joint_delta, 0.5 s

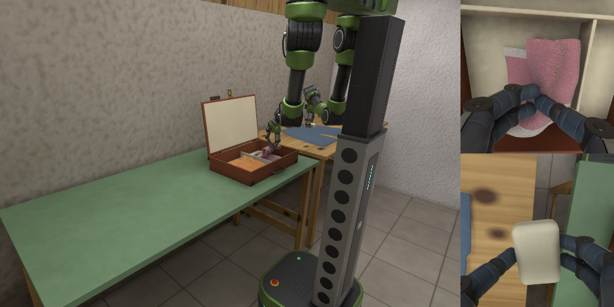R joints 40 1 109 -25 -78 -142, 385 -535 202, -1 0 -100, -18 98 0, 41, tips 0 -29 145, 12 29 147, -12 30 146. L joints -55 22 65 -38 -64 -117, 459 -203 112, 5 1 -100, 100 -4 5, 0, tips 0 6 141, 12 -6 144, -12 -7 144. Torso joints 780. Base. Camera -458 1186 665, 63 -69 -35, -73 -68 2

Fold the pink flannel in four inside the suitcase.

R500500501500500500485t500511497i500491498m500492498 L494491498498510504500t500479487i500518491m500518490 B500500500
